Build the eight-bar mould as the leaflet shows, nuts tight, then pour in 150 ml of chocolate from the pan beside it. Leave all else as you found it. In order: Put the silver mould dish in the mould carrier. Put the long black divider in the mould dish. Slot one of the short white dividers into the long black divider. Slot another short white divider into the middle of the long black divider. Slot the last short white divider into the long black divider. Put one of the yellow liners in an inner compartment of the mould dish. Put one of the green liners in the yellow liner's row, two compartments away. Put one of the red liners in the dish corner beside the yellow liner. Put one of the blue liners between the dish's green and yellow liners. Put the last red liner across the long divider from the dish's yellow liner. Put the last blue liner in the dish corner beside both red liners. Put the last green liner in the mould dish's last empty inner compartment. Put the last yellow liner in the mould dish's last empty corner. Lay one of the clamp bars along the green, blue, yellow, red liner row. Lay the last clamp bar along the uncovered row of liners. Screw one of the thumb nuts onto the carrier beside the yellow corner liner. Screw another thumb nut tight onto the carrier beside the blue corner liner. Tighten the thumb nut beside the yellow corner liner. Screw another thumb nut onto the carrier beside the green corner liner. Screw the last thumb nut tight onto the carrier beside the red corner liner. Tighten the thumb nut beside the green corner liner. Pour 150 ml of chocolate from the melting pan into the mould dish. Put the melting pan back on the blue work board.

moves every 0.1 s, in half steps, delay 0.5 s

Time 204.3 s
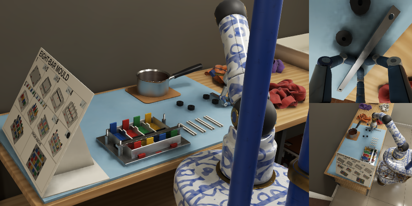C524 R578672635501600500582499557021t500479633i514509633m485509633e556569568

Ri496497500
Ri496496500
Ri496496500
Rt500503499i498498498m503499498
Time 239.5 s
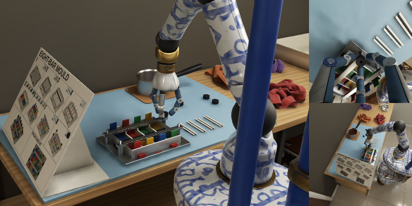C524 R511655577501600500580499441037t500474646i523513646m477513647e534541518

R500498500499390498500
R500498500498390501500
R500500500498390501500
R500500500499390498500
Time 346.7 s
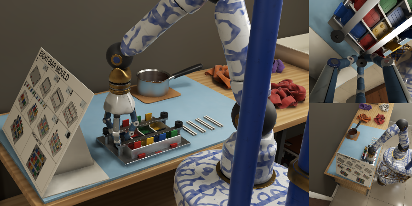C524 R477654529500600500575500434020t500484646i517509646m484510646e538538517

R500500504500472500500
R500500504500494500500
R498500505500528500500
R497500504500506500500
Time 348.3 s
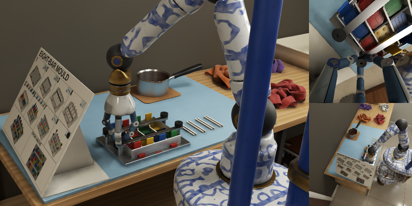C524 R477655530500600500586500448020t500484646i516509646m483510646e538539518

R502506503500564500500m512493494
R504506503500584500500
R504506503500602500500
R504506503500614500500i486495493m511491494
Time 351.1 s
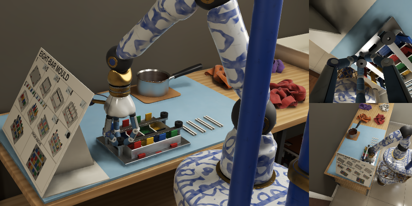C524 R477656529501600500583500556020t500484645i517509646m484510645e531539499

R500492500500522500500
hold
hold
R500494500t500507497i489496495m509494496
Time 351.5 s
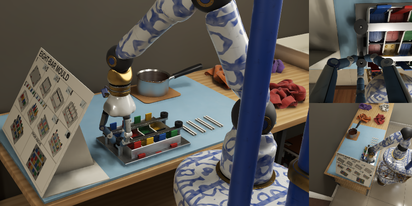C524 R477655529500600500600500497020t500484646i517509646m483510646e530540496

R500496500500498500500t500502499i496498498m503498499
R500496500500496500500t500499500i501500500m499500500
R500496500500492500500t500499500i501501500m499501500
R500498500500486500500t500498500i501501500m499501500
R502500499500478500500t500497500i502501500m498501500
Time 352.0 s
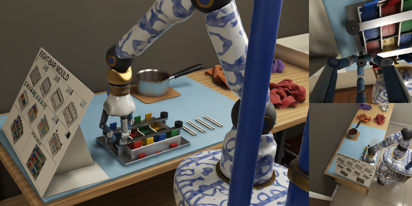C524 R477655529500600500599500487021t500484646i517509646m483510646e530540496

R502500499500458500500t500493500i505502500m495503500
R503500498500438500500t500493500i505503500m495503500
R504500500499414498500t500494500m497502500
R504498500499396498500
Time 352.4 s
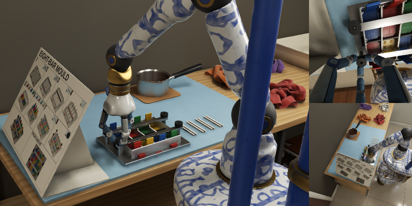C524 R477655529500600500600500493025t500482646i518511647m481511647e530540496

R503498501500388500500
R502500503500384500500
R501500502500384500500
R500500500500386500500
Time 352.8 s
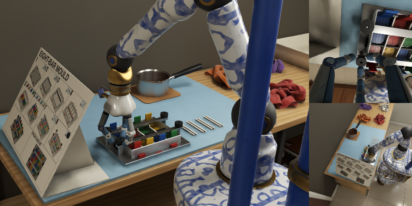C524 R478655529501600500592499539037t500474646i523513647m477514647e532539499

R503500501499388498500
R500500500499386498500
R500498500500386500500
R500498500500386500500
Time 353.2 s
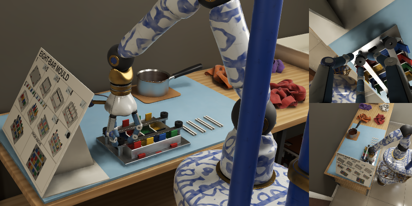C524 R478655529500600500529500596038t500473646i524514647m477514647e534538502

R500500500499386498500
R500500500499386498500
R501500502500386500500
R501500502500384500500
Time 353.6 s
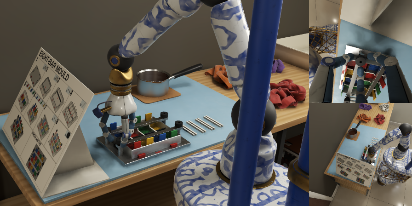C524 R478655529500600500446500584038t500473646i524514647m477514647e535538506

R500500500501384497500e500500504
R500500500501386497500
R499500498500386500500
R500500500500386500500
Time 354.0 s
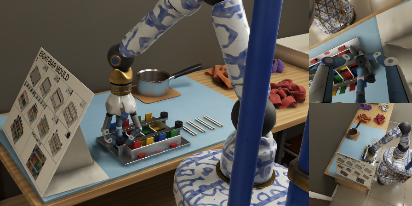C524 R478655529500600500401500513038t500473646i524514647m477514647e536538508

R500500500499386498500
R500500500499386498500
R501500502500386500500
R501498502500384500500
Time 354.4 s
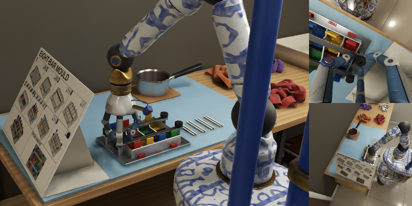C524 R478655529500600500426500432038t500473646i524514647m477514647e536538510

R500498500500384500500
R500500500500388500500
R500500500500408500500
R500500500500432500500
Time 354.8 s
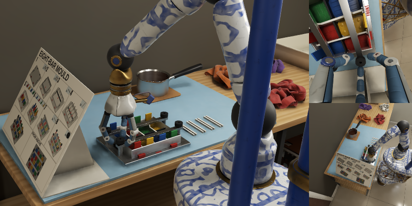C524 R478655529501600500504500400038t500473646i524514647m477514647e537538513

R500500500500462500500
hold
hold
Rt500502500i497498500m502498500
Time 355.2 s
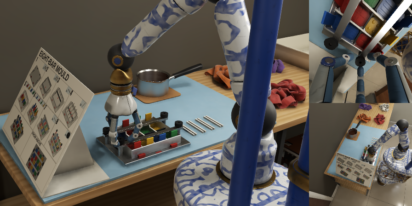C524 R478655529500600500575500434038t500473646i524514647m477514647e538538516

Rt500504500i495497500m504497500
R500500500500502500500
Rt500504500i495497500m504498500
R500498500500502500500t500504500i495497500m505498500
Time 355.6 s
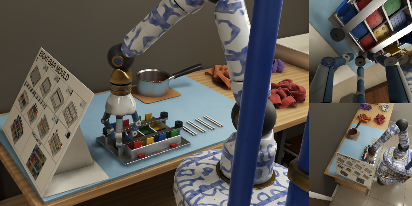C524 R478655529500600500585500448038t500473646i524514647m477514647e539539517

Rt500504500i495497500m504498500
R501500502500504500500t500504501i495497500m505497500
R501500502500506500500t500504500i499499499m500500499
R500500500500518500500t500502499i495497497m505497497
R500500500500534500500t500506496i490494494m511494494
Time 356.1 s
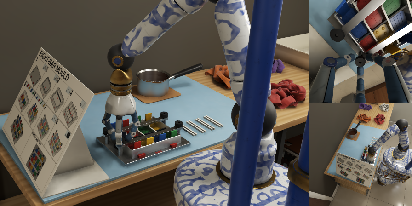C524 R478655529500600500585500447028t500478646i518511647m481511647e539539517

R500500500500556500500t500509495i485492492m516490492
R500500500500574500500t500510495
R500498500500592500500m514490493
R501498502500604500500m513490493
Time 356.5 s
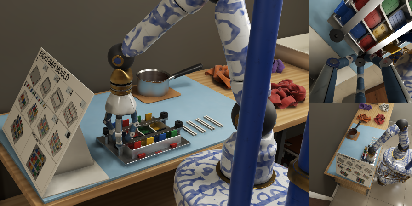C524 R478654529500600500582500443023t500481647i516509647m482511647e539539517

R501498502501608502500e495498480
R500498500501610502500
R500498500500610500500
R499498503500610500500
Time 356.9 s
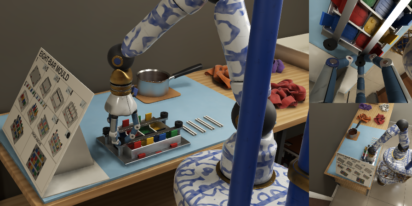C524 R478655529500600500548499412020t500482646i515509646m484510646e538538515

R501498502500608500500
R501498502500610500500
R501498502500610500500
R501498502500610500500
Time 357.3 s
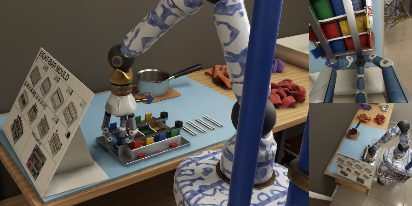C524 R478655529500600500468500405020t500482646i515509646m484510647e537538511

R502498503500608500500
R502498503501608502500
R503498501501610502500i485493493m512489493
R503498501500610500500
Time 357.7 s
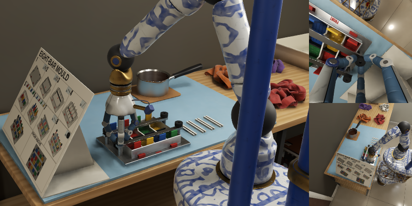C524 R478655529501600500408500460020t500482646i515509646m484511646e536538509

R503498501500610500500
R503498501500610500500e495500482
R503498501500610500500
R503498501500608500500
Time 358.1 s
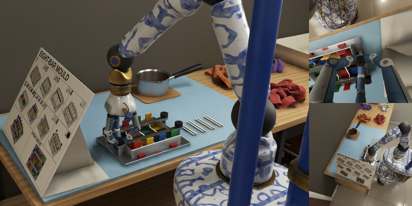C524 R478655529500600500408500540020t500482646i516508647m485510646e535538507

R503498501500610500500
R503498498500610500500
R503498498500608500500
R502498499500608500500
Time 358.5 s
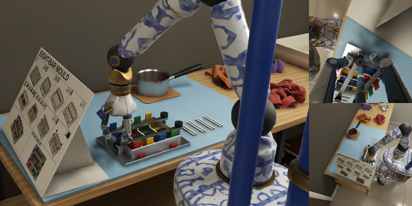C524 R478655529500600500468500595020t500482646i516508647m485510646e534538504

R502498499500610500500i485495493m511489493
R502498499500610500500
R502498499500608500500e494504476
R501498497500606500500
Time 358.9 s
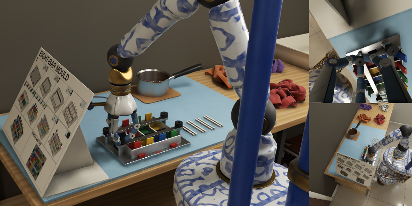C524 R478655530501600500549500587020t500481646i515508647m484509646e533539501

R501498497500590500500
R499498498500568500500
R499498498502538499500i487493493m513491493
hold
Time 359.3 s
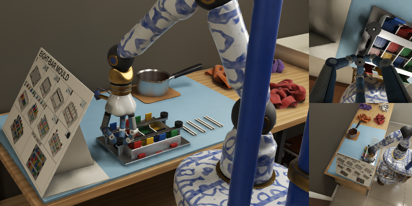C524 R478655530501600500597500523020t500481646i514509647m483508647e531539498

hold
hold
Rt500505498i493496497m507495497
R500500500500498500500t500499500i499500500m501500500
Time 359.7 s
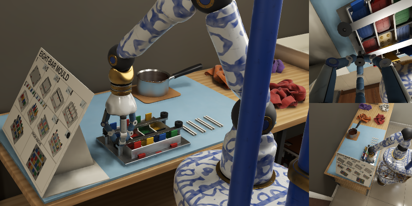C524 R478655529501600500593499463020t500481646i514509647m483508647e530540494

R500500500500494500500i501500500m499500500
R499502498500492500500t500498500i501501500m499501500
R499502498500486500500t500498500i502501500m498501500
R500500500500476500500t500497500m497501500
R501500502498458501500t500494500i508504499m494504500
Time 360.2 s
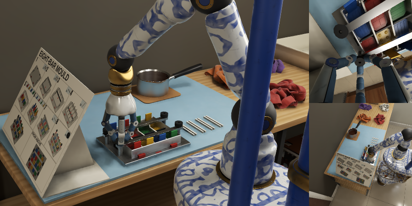C524 R478655529501600500592499461022t500480646i515509647m483509647e530540494

R501500502500438500500t500496500i509504499
R500500500500416500500t500497500i507503499
R500500500500398500500i502501500m499501500
R501498502500390500500
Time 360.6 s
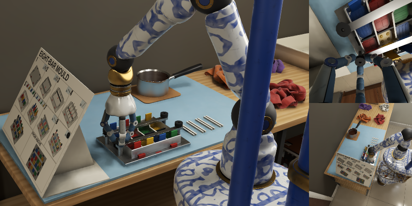C524 R478655529501600500596499472027t500478646i517511647m481510647e530540495

R500498500500390500500
R500500500500390500500
R500500500499390498500
R501500502499390498500
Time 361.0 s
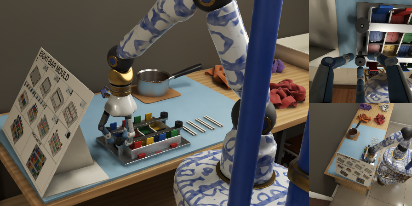C524 R478655529501600500594499533039t500473646i525514646m476513647e531539498

R500500500500388500500
R500498500500388500500
R500498500499388498500
R500500500499390498500
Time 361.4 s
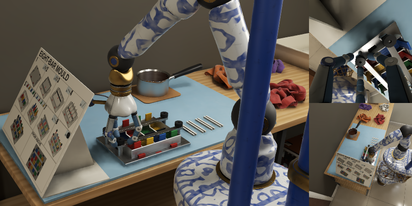C524 R478655529501600500538499592039t500473646i524514646m476513647e533539502

R500500500500390500500
R500500500500388500500
R500500500499388498500
R500500500499388498500
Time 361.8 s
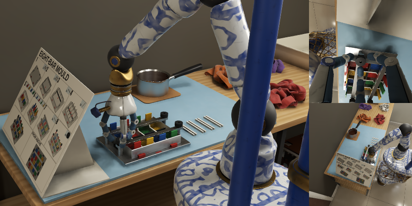C524 R478655529501600500456500590039t500473646i524514646m476513647e534538505

R501500502500390500500
R500500500500390500500
R500500500499390498500
R500500500499390498500
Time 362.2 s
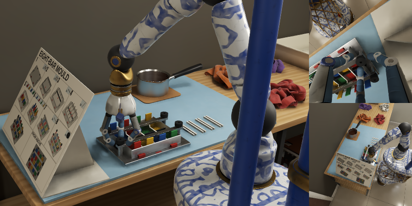C524 R478655529501600500404500527038t500473646i524514646m476513647e535538508

R501498502500388500500e502500503
R500498500500388500500
R500500500502390499500
R501500502502390499500
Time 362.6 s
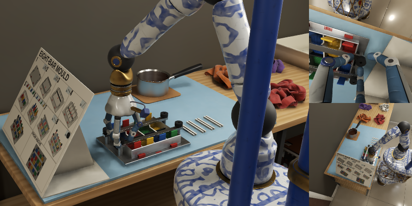C524 R478655529501600500416500446038t500473646i524514646m476513647e536538511

R500500500500388500500
R500500500499390498500
R500500500499394498500
R500498500500408500500
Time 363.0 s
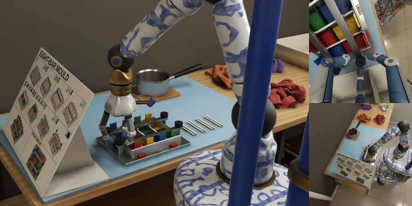C524 R478655529501600500485500401038t500473646i524514646m476513647e537538513

R502498499500430500500
R502500499500462500500
hold
R500500500
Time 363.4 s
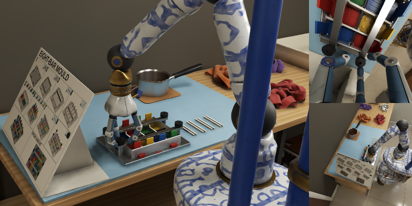C524 R478655529501600500564499423038t500473646i524514646m476513647e538539516

hold
R500500500500500500500t500502500i498499500m503498499
Rt500504500i496498500m505497499
hold
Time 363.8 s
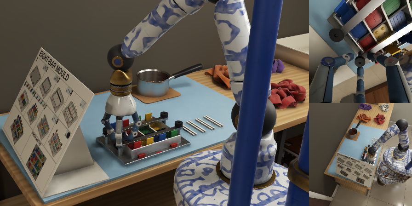C524 R478655529501600500585500448038t500473646i524514646m476513647e538539517

R500498500500502500500t500504500i496498500m504498500
Rt500504500i496497500m504498500
R500500500500502500500t500504500i496497500
R500500500500502500500t500504500i496497500m500501500
R501500502500504500500t500499500i496498500
R501500502500506500500i496498500m499500500
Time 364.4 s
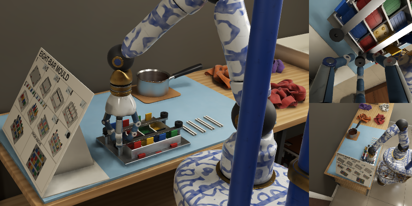C524 R478655529501600500585499448030t500477646i521512646m481511646e538539517

R500500500500518500500t500502499i498499499m503498499
R500500500500534500500t500507498i494496497m508495497
R500500500500554500500t500508498i493496496m509495496
R500500500501574502500t500508497i491496495m509494496
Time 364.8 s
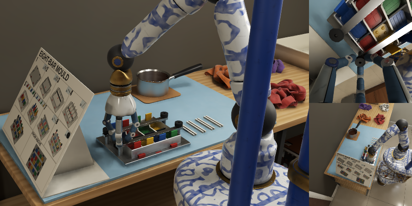C524 R478655529501600500584500446024t500480647i517509647m482511647e538539517

R500500500501592502500t500508497i489496495m510493495
R500498500500604500500t500509496i488495494m511491494
R500498500500608500500t500510496i486494493m512491494
R500498500501610502500m513490493
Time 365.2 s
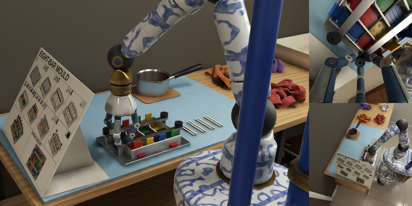C524 R478655529501600500572499431022t500480646i515508647m482511646e538539516

R500498500501610502500m512490493
R500498500498610501500
R498498501498608501500
R499498503500610500500
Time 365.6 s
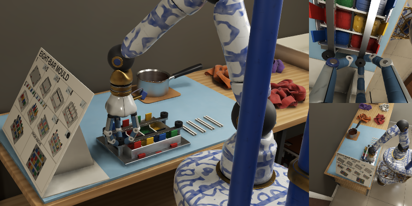C524 R478655529501600500509500400021t500482646i515508646m483511646e537538514

R499498503500610500500
R501498502501608502500i485495493e495500482
R501498502501608502500
R501498502500608500500
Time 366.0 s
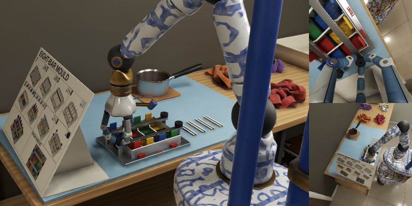C524 R478655529500600500432500426021t500482646i515508646m484511646e536538511

R501498502500610500500
R501498502501610502500
R502498503501608502500
R502498503500610500500
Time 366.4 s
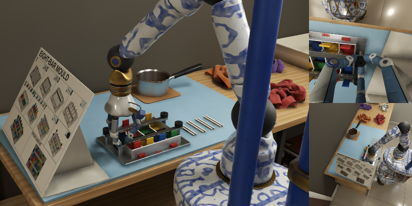C524 R478655529500600500400500500021t500482646i516508646m484511646e535538508

R502498503500610500500
R504498503500608500500t501510495i484496492m511490494
R503498501500610500500
R503498501500610500500
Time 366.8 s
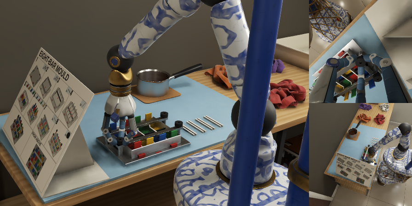C524 R478655529500600500432500573021t500482646i516508646m484511646e534538506

R503498501500610500500e494502478
R504498500502608499500
R504498500502608499500
R504498500500608500500
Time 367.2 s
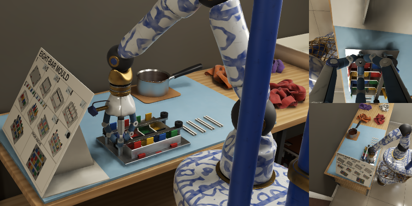C524 R478655529500600500508500600021t500481646i516508646m484510646e533539503

R503498498500610500500
R503498498500606500500
R503498498500590500500
R502498499500568500500
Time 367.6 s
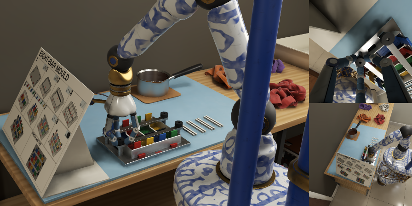C524 R478655529500600500579500561021t500481646i515508646m483510646e532539499

R502498499502538499500
Rt501511495i486496493m512492493
R501498497499502498500t501510495i487497494m511493494
Rt501511495i486496493m513493493
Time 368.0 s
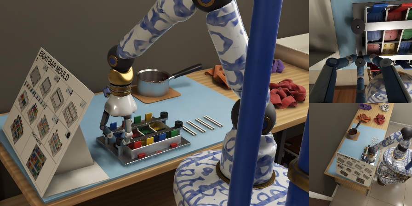C524 R478655530500600500599500485021t500481646i515508646m483510646e530540496

Rt501511495
Rt501508496i489497495m509494495
R502498499500498500500t500503499i496499499m503498499
R502498499500496500500t500499500i501500500m499500500
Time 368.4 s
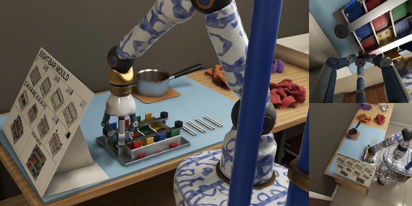C524 R478655530500600501592500462021t500481646i515508646m483510646e530540495

R502500499500494500500t500499500i501501500m499500500
R502500499500492500500t500498500i501501500m498501500
R502500499500486500500t500498500i502502500m498501500
R502500499500476500500t500495500i506504500m495503500
R500500500500458500500t500494500i506504500
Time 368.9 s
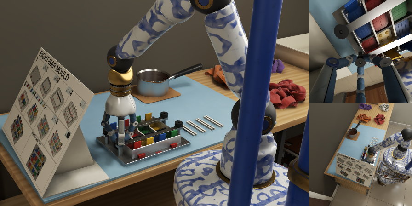C524 R478655530501600500592499462022t500481646i515508646m483511647e530540495

R500500500500438500500t500496500
R500500500500416500500
R500498500500398500500
R500498500499392498500
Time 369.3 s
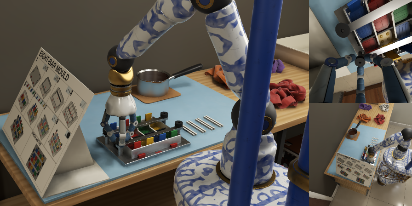C524 R478655529501600500595500470027t500478647i517510647m480511647e530540495

R501500502499390498500
R500500500500390500500
R500498500500388500500
R500498500500388500500
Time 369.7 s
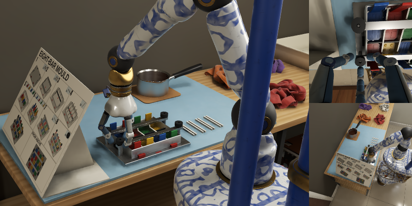C524 R478656529500600500597500524038t500473647i523513647m477514647e532539499

R501500502499390498500
R500500500499390498500
R500500500500390500500
R500500500500390500500
